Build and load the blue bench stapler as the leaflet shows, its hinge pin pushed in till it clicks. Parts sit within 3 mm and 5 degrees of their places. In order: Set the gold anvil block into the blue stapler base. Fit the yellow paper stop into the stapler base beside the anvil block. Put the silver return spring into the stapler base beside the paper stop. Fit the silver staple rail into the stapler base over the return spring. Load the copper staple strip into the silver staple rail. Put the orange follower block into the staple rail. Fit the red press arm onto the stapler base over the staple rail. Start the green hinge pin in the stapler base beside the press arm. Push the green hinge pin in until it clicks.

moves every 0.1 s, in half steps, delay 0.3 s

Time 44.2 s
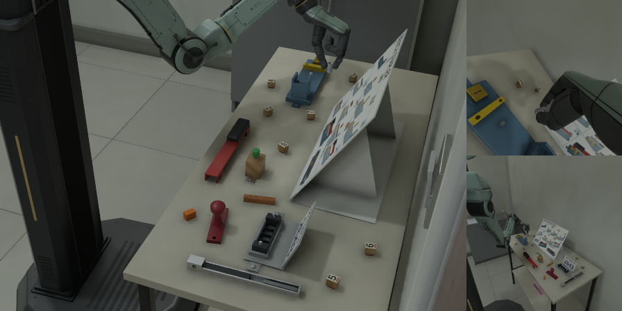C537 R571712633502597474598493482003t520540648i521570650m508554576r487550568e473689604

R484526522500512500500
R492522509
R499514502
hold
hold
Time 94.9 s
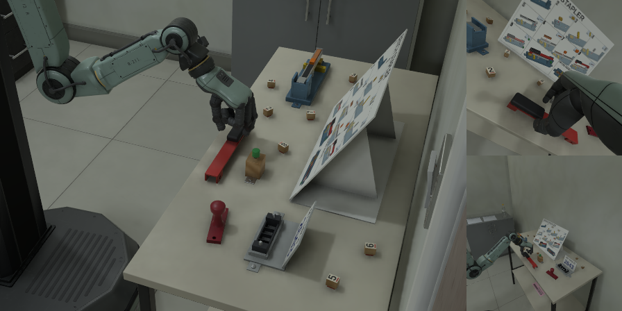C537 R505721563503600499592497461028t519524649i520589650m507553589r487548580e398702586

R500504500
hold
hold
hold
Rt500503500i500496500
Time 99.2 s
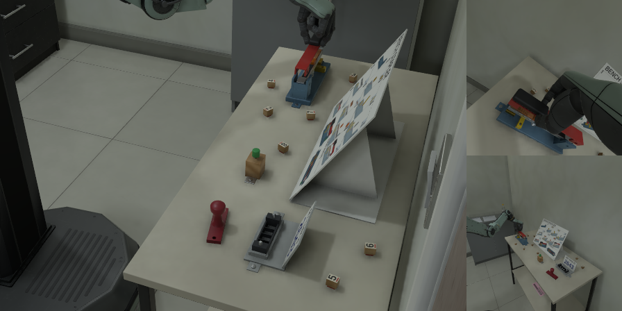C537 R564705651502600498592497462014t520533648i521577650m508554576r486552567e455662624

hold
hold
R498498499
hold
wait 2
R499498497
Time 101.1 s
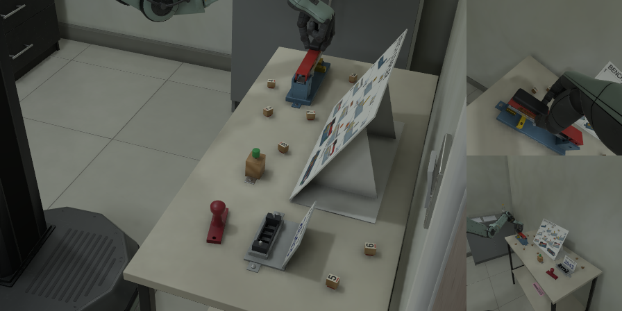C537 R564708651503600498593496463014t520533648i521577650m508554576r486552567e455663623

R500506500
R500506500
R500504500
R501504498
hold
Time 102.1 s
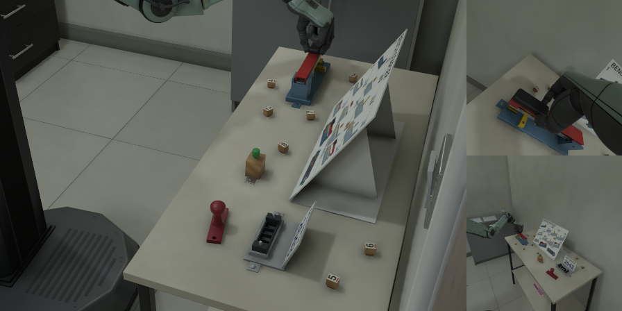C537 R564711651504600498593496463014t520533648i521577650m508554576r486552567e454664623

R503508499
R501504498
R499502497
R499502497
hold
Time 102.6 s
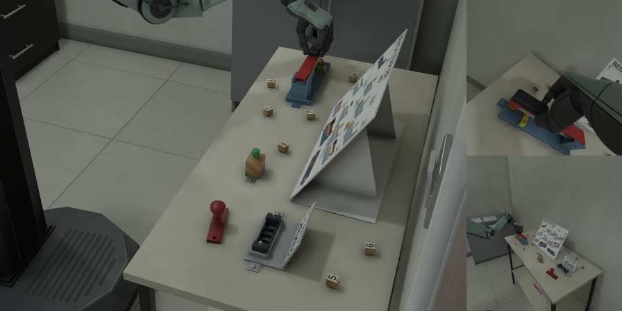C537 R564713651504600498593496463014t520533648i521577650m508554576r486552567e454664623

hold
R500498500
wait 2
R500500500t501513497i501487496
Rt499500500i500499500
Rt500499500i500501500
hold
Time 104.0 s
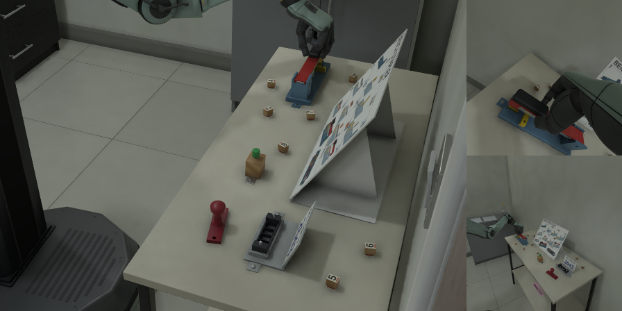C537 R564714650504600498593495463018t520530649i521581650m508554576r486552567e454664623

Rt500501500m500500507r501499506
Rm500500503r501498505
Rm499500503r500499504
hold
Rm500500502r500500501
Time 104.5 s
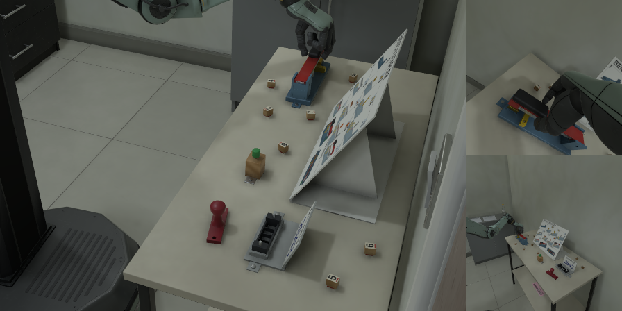C537 R564714650504600498593495463023t519527649i520586650m508553587r486549577e454665623

R498492499m500500502
R498480499
R497466488497500501500
R488458467495504502500
R478462439490508502500
R468472412487512505500
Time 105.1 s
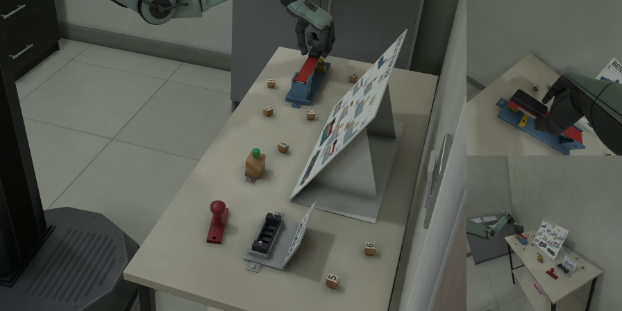C537 R563712650504600498593495463023t519527649i520586650m508553589r487549579e454665623

R462480399484514506500
R460484394482516506500
R461488392482516507500
R461488392483516508500
R459490391483518508500
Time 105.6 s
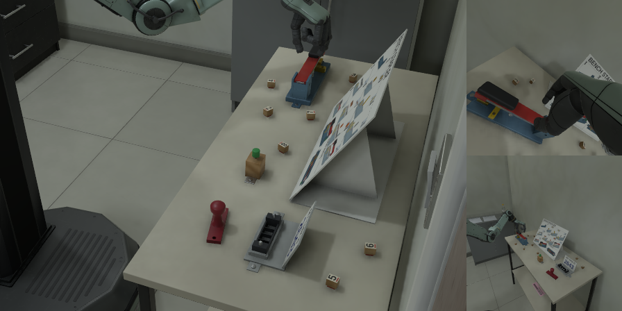C537 R557702632501599488589494456023t519527649i520586650m508553589r487549579e450671617

R459494391482520507500
R457498392481522509500
R453504395480522511500
R455508396481522514500
R456510394482522516500
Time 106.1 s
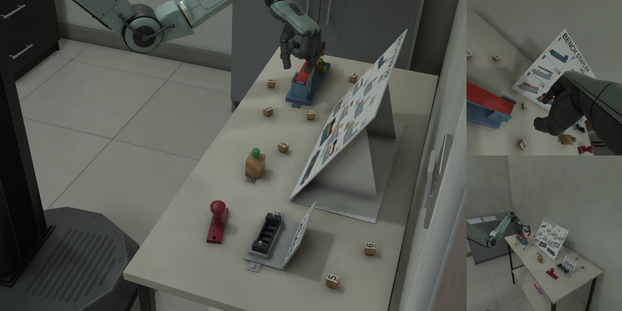C537 R545699601492596474581491443023t519527649i520586650m508553589r487549579e446678608

R456508394484520517500
R456508394486520518500
R456510394485520520500
R457510397485518520500
R462510406489516517500
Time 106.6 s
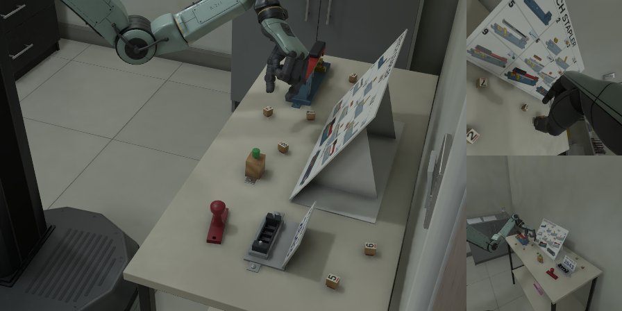C537 R532700572474589463570491429023t519527649i520586650m508553589r487549579e443681599

R467512419492514514500
R475514435493510512500
R483516454494506508500
R489516474496504505500
R496514490
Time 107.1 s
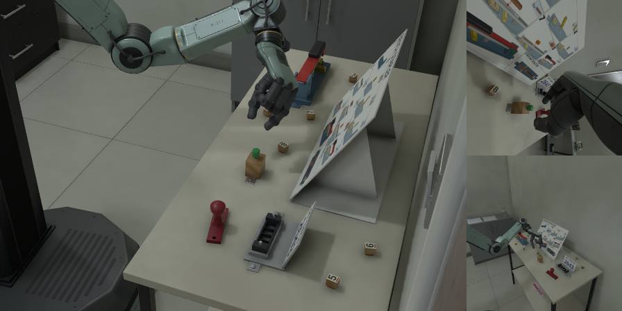C537 R520703545454579460558493419023t519527649i520586650m508553589r487549579e443682590

R499508497
hold
hold
hold
R505512498t500503500i500496500
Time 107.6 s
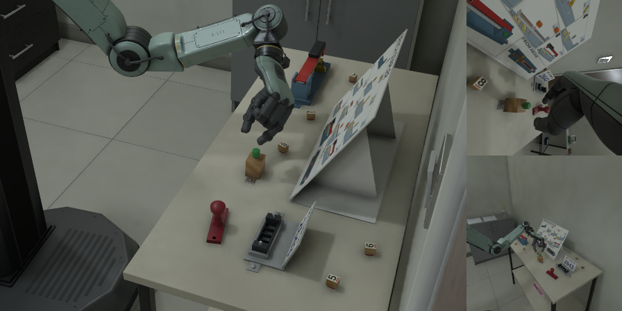C537 R517706538449576460556493417023t519527649i520586650m508553589r487549579e443682587

R509524495i500496499
R509532493t501511498i502488498m500500497r500500498
R508536492t500501500i500498500m500499500r500500501
R504532495t500505499i500496499m500499500r500499500
R501526498t499497501i499504501m500500502r500500501
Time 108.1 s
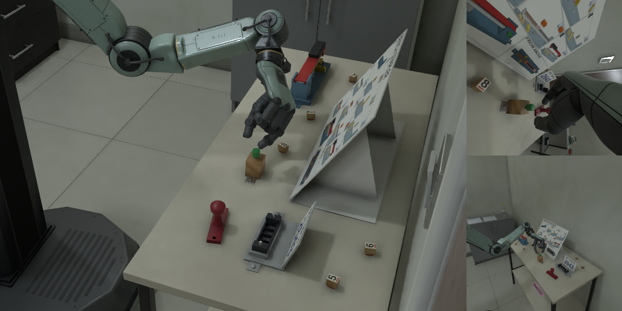C537 R518710537449576460556493417018t520530649i520582650m508553589r487549579e443682587

R500518500
R500512500
hold
hold
hold
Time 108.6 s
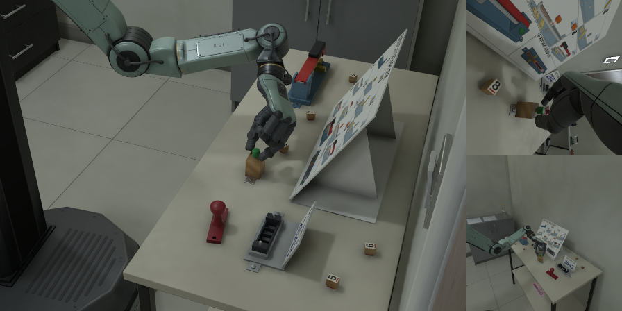C537 R519717536449576460556493417015t519532649i520581650m508552590r487549580e443682586

Rt500504500i500496500
Rt500506500i500495500
Ri500494500
Rt500504500i501494500
Rt500504500i501494500
Rt500504500i501494500
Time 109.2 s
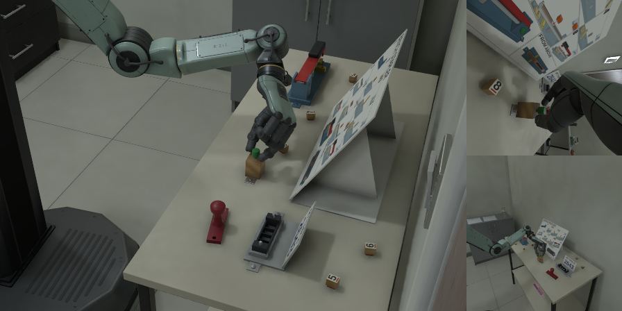C537 R519718536449576460556493417011t519535649i520578650m508552590r487549580e443682586

Rt500500499i500498500
Rt500504498i500495498m500500499r500500499
Rt501508498i501492497m500499496r500500496
Rt501509498i501492497
R500494500t501509498m500500496r500500496
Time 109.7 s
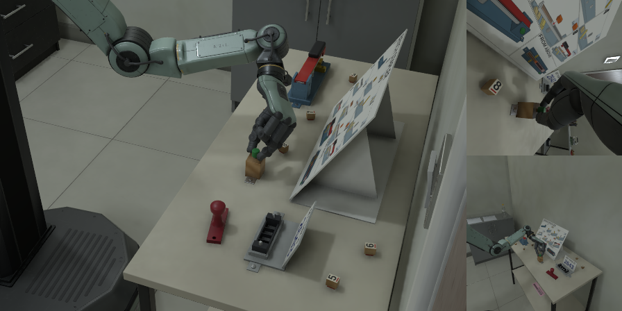C537 R519718536449576460556493417005t519538649i521572651m508552590r487549580e443682586

R500486500m500500496r500500497
R500470500m500500496r500500497
R500448500m500500496r500501497
R499438517503504493500
R498446545511510479500m500500496r500501497
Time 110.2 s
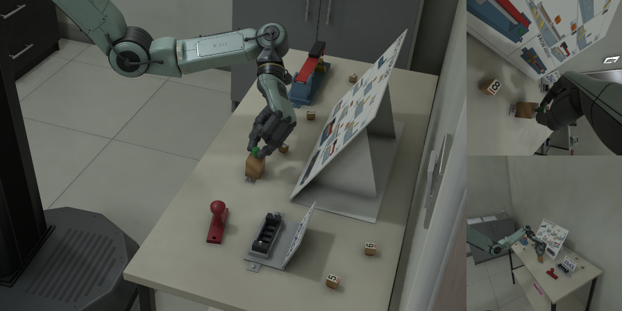C537 R519716536449576460556493417003t520539648i521571650m508552584r487549574e443682586

R498466566518514468500
R497486579520516463500m500501497r500501497
R494498580520518458500
R493506577518520458500
R492510575518520458500m500501498r500501499
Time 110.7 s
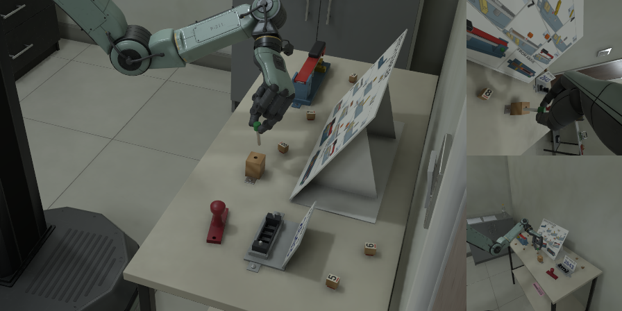C537 R519704545459586469549492413003t520539648i521571650m508552578r487550570e443682589

R490512570516518457500
R488516564514520458500
R486518559512522457500
R488522558512522457500
R491524561511524459500
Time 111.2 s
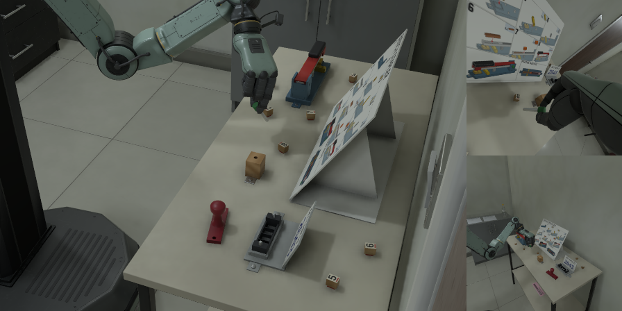C537 R519705567495599488530490405004t520539648i521571650m508554576r487551567e432689594

R494524569508526460500
R499526580506528459500
R506526589506530461500
R511524596502530464500
R516520600501530466500
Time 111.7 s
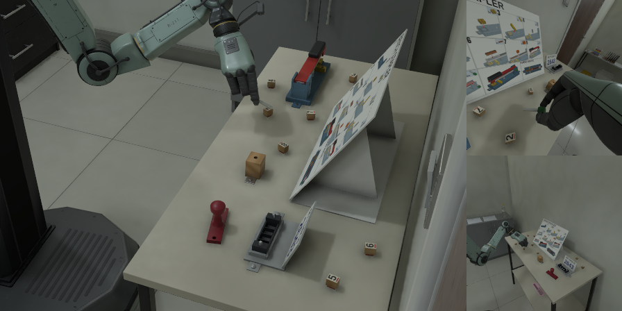C537 R518711585534594494504492400004t520539648i521571650m508554575r487552567e417696599

R520520597501528468500
R522518592498526469500
R520516580498522475500
R520512565497518481500
R522508546499514487500
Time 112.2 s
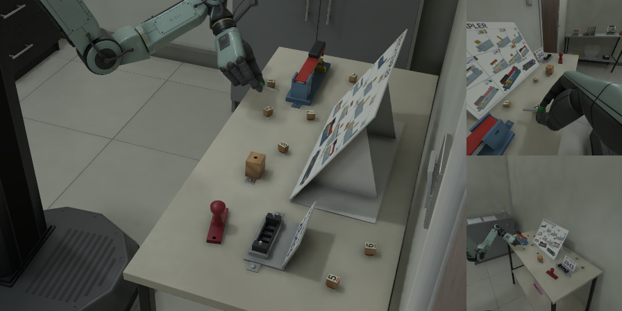C537 R522717611561577481474498404004t520539648i521571650m508554575r487552567e419693611

R521504526499508491500
R517502507
R511500500
hold
R501498498
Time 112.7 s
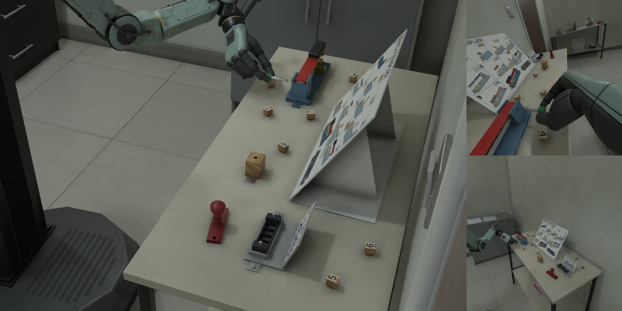C537 R529719627570564468458500409004t520539648i521571650m508554575r487552567e430684624

hold
hold
hold
hold
R501498498
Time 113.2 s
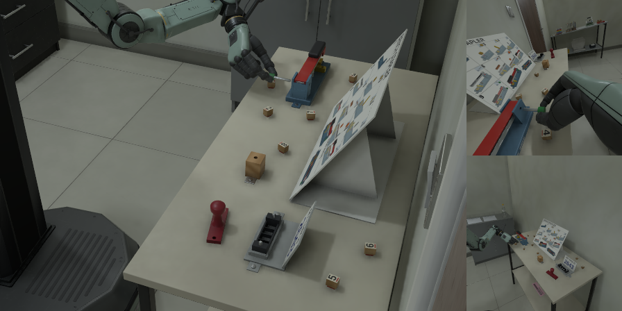C537 R530719627570565469458501409004t520539648i521571650m508554575r487552567e431683624

R504498495501498498500
R506498496
R506500496500500500500
R505500498
R505500498
R505498498
R505498498
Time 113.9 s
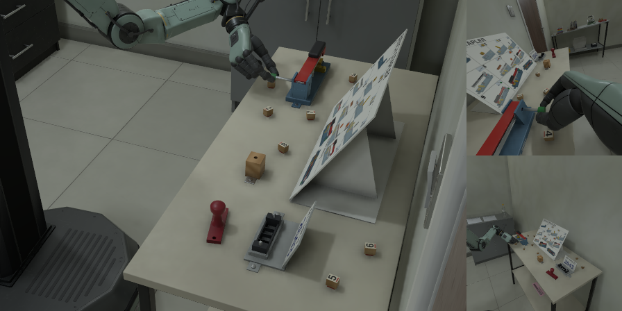C537 R531719626570564469459501409004t520539648i521571650m508554575r487552567e431683624

R508500497
R508500497
R508500497
R508500497
R510500496
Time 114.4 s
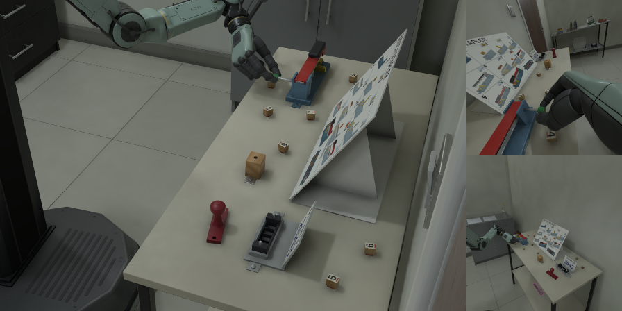C537 R533719625570564469459501409004t519539648i521571650m508554575r487552567e432682624

R510500496
R510500496
R510500496
R510498496
R510498496
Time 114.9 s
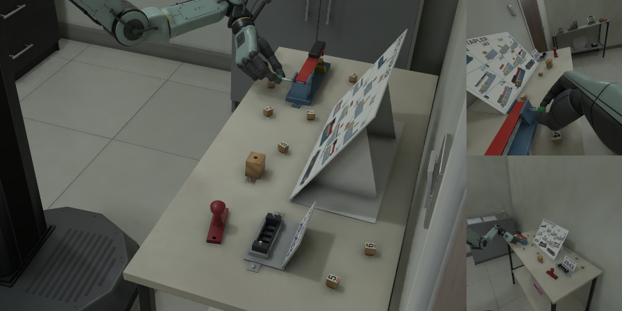C537 R536719624570564469459501409004t519539648i521571650m508554575r487552567e434681624

R500500500
Rt504509498
hold
hold
hold
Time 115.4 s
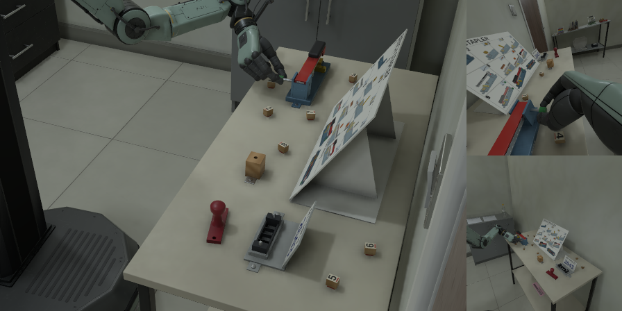C537 R537719624570564469459501409004t518540648i521571650m508554575r487552567e435680624

hold
R503500499
R505500498t504516495i502486495m500500502r500500501
R508498497t505525491i504476491
R511500494t506529489i505473489m500500501
R516500494i505472488
R518500494m500500499r500500499
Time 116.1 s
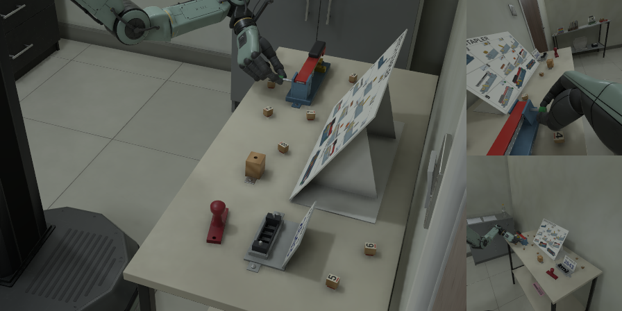C537 R537719624570564469459501409003t518540648i521571650m508554576r487552567e435680624

hold
Rt507528489
hold
hold
R503502499500500500500
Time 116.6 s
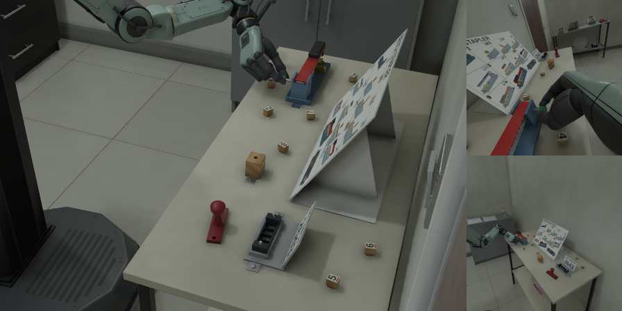C537 R538719623570565469459501409002t518542648i524571650m508554576r487552567e437679624

hold
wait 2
R500500500500500500500
Rt507528489
hold
hold
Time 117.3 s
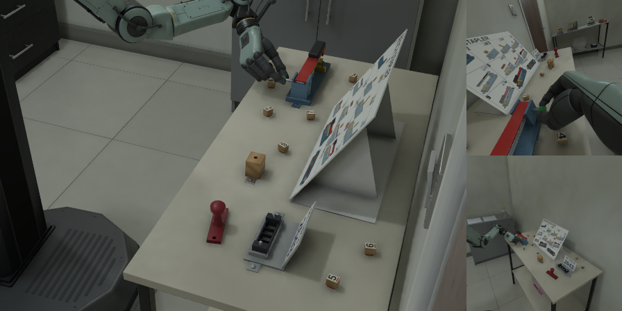C537 R538719623570565469458501409002t519541648i524571650m508554576r487552567e437679624

hold
R500500500t507528488
hold
hold
hold
Rt505517494i501483493
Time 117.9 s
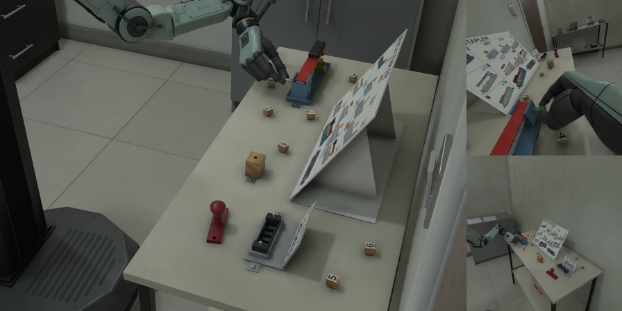C537 R538719623569565468458501409002t520541648i525571650m508554576r487552567e437679625

Rt501503499i500497499
Rt500499500i500501500
hold
Ri500501500
Rt500499500
Rt500496500i500503500
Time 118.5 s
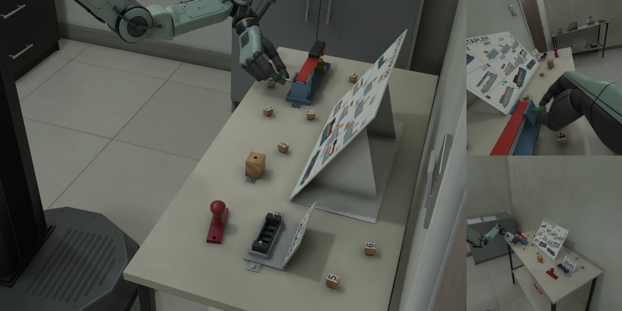C537 R538719623569565469458501409005t520539648i525573650m508554576r487552567e437679625

Rt500495500i498505500m500499505r500498505
Ri497504500m500498509r500497507
Ri497502500m500498509r500497508
Rm500500507r500499507
Ri499500500r500500505
R496500500500498500500t499500501m500500503
R488500503m500500502
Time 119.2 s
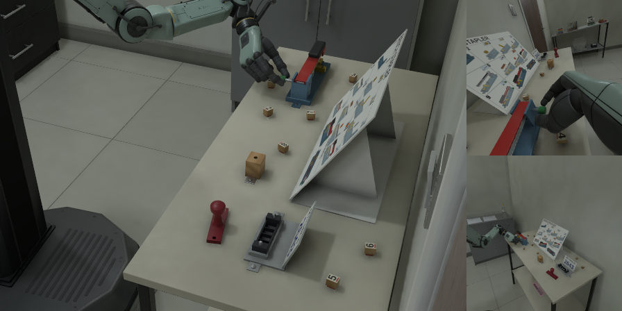C537 R538719623570565469458501409012t520534648i522578650m508552584r487548574e436679625

R483500508
R479502513
R482504512
R491504507
hold
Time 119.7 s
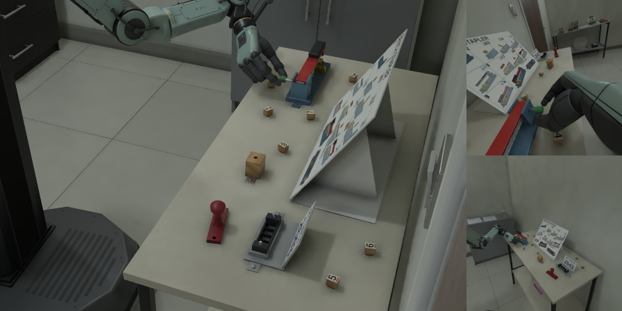C537 R536719624570565469459501409012t519534649i521578650m508552589r487548579e434681624

hold
Rt500502500i500498500r500500501
Rt500506500i500495500
Rt500506500i500494500
Rt500506500i500494500
Rt500506500i501494500
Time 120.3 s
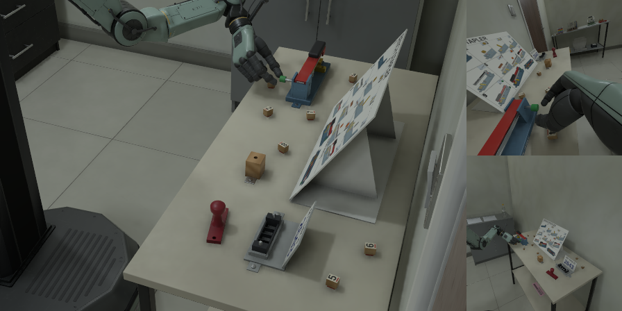C537 R533720626570565469459501409011t519535649i521578650m508552589r487548579e433681625

Rt500506500i501494500
Rt500506500i501494500
Rt500506500i501494500
Rt501510497i502490497m500500499r500500499
R503500499t503527489i505473488m500500497r500500497
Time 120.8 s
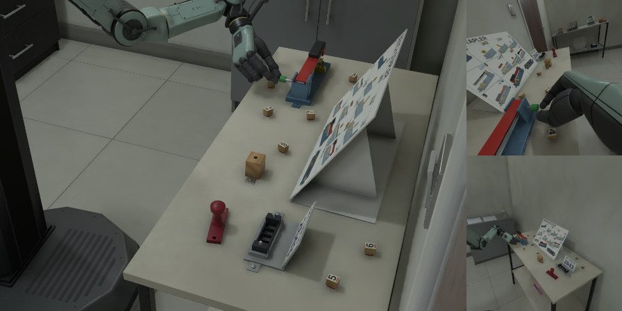C537 R533720626570565469459501409000t519544649i522568651m508552589r487548580e433681625

R505500498t504534484i506466483m500500496r500500496
R509500495t504529486i506471486m500500496r500500496
R513500495t503521491i504479491m500500496r500500497
R515498495t502512495i503487495m500500496r500500497
R520498493t501504497i502495498m500500496r500500497
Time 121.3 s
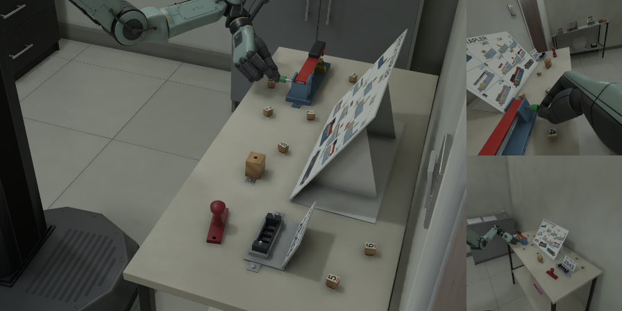C537 R534720626570565469459501409000t519551648i522562650m508552586r487548577e433681625

R523498492t501500499i501498500m500500496r500501497
R526498489i501498500m500500497r500501497
R524500489m500501499r500502498
R526500489t501502499m500501502r500501500
R524502490r500500502
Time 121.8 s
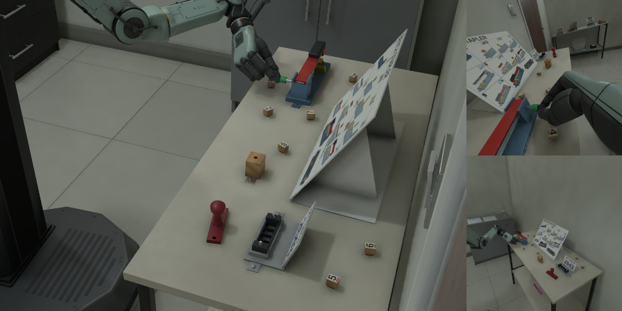C537 R535720626569565469459500409000t518549648i523564651m508552580r487549572e434680625

R520500493m500500502
R518500494
R520500493m500499501r500500501
R521500492
R521500492m500500501
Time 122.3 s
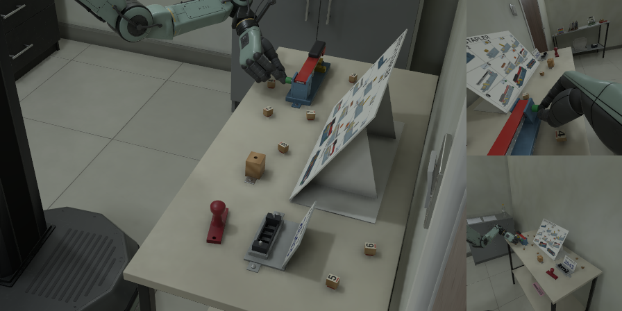C537 R538720624569565469459500409000t519547648i523562650m508553581r487550572e437678625

R524500490
R528500490
R531500489
R534500486
R539502484
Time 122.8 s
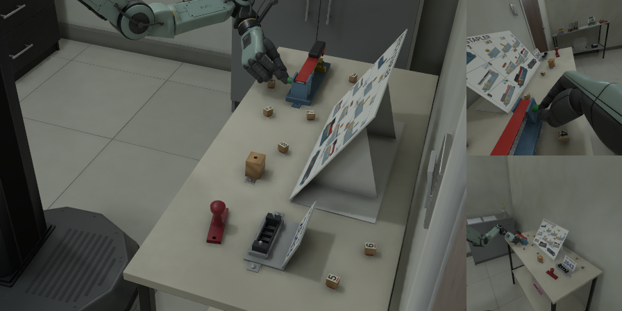C537 R539720624569565469459500409000t519547648i523562650m508553582r487550573e438677625

R505504498500500500500
R505504498501498498500t502520493i504483493
R509504493t505537482i507464480m500500499
Rt508548472i509455468m500500497r500500498
R513496499m500500496r500501497
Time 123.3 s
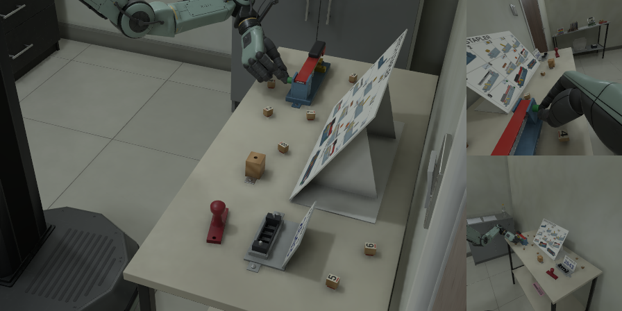C537 R539720624569565468458500409000t519547648i523563651m508553582r487550573e438677626

Rt511545473r500501497
R509500499t512543474i510455469m500501498r500500498
R499500502501498498500t510529484i508468481m500500501r500499501
R490498504t506496499i501499497m500499507r500498506
R474490511t505469503i498526502m500501508r500499507
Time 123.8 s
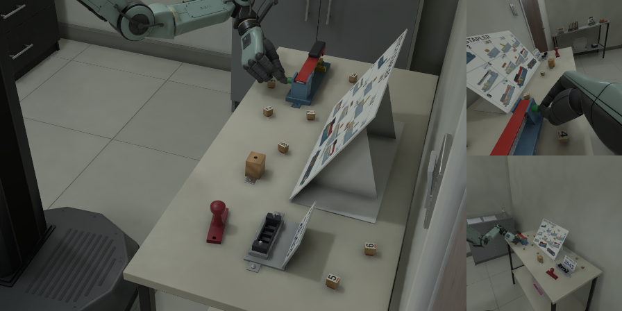C537 R539720624569565469459500409000t513554646i523561650m508553578r487551570e438678625

R459480515t503467503i498529502m500500508r500499507
R459462515t501476502i498523502m499500506r500499505
R469446513498502499500t501492500
R479444508500502500500m500500501r500500501
R488452503i499500499
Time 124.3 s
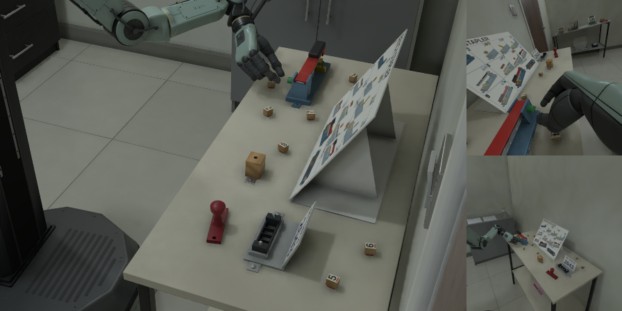C537 R534718626570565470460501409018t518530648i521582651m508553586r487549577e433682624

R491462501t500501500
R491472501
R495486502
Rt501501500i500499500
hold
